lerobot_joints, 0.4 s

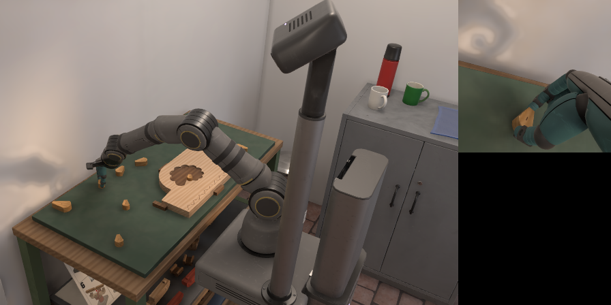R joints -19 45 -16 82 -23 24 66, 642 37 40, 8 12 -99, 83 -56 0, 14, tips 13 20 104, 13 55 105, 6 37 56. Torso joints 570. Base. Camera -278 924 948, 38 -76 -53, -87 -49 7
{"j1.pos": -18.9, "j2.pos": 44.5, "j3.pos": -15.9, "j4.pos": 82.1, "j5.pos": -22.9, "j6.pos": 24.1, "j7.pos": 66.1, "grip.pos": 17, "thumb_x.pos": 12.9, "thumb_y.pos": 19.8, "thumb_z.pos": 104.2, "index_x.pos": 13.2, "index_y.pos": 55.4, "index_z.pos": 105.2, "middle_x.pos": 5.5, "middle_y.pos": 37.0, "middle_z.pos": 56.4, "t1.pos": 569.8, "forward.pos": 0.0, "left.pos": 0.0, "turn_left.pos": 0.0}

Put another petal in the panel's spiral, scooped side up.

{"j1.pos": -17.9, "j2.pos": 39.6, "j3.pos": -14.6, "j4.pos": 82.8, "j5.pos": -22.3, "j6.pos": 27.8, "j7.pos": 63.1, "grip.pos": 0, "thumb_x.pos": 13.0, "thumb_y.pos": 26.8, "thumb_z.pos": 103.2, "index_x.pos": 14.2, "index_y.pos": 47.4, "index_z.pos": 103.2, "middle_x.pos": 5.6, "middle_y.pos": 37.1, "middle_z.pos": 53.5, "t1.pos": 569.9, "forward.pos": -0.1, "left.pos": 0.0, "turn_left.pos": 0.0}
